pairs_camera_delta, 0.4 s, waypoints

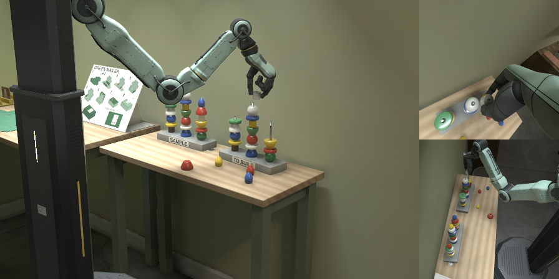R 183 -180 2147, -22 85 48, 95 30 -9, 14, tips 19 33 148, 21 78 150, 8 54 76, -13 52 67. Camera 738, 0 -96 -28

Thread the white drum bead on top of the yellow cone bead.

position x=+40 y=+61 z=-50 rotation rx=-4.7 ry=+4.7 rz=+2.1 grip=-14 thumb thumb_x=+2 thumb_y=+17 thumb_z=-4 index index_x=+3 index_y=-18 index_z=-5 middle middle_x=+0 middle_y=-1 middle_z=+1 ring ring_x=+0 ring_y=+0 ring_z=+0
